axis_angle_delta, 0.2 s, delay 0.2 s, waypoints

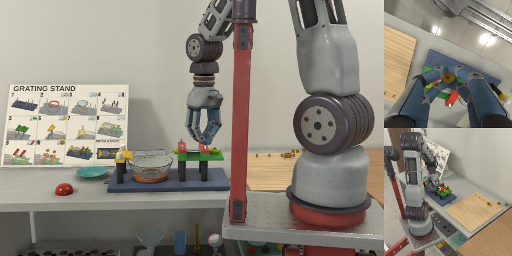R 515 300 997, 0 0 -100, -60 80 0, 0, tips 19 -3 146, 18 3 146, -18 5 145, -18 -4 146. Base. Camera -589 170 1281, 96 14 -22, 15 -99 0

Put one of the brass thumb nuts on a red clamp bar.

position: 8.2 6.3 0.0; rotation: 0.00 0.01 1.00 46.1; thumb: -0.1 0.8 -0.3; index: 0.0 -1.3 -0.7; middle: 0.0 -1.0 -0.5; ring: 0.0 1.0 -0.5
base: 0.0 0.0 0.0
